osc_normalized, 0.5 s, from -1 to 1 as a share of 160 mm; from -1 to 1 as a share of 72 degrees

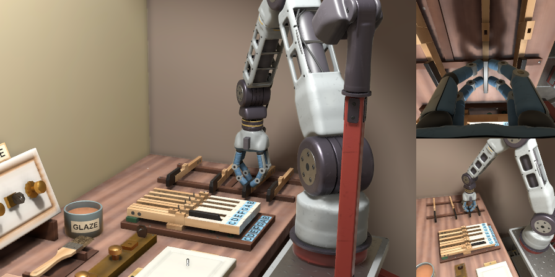R 606 -370 50, 0 0 -100, -100 1 0, 6, tips 19 -10 147, 18 12 147, -18 11 147, -18 -11 147. Camera 11 1376 708, 37 -89 -28, -92 -39 1

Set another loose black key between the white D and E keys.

[-0.001, 0.001, 0.078, 0.000, 0.000, 0.000, 1.00, 0.000, 0.075, -0.041, 0.000, -0.104, -0.064, 0.000, -0.102, -0.065, 0.000, 0.100, -0.057]
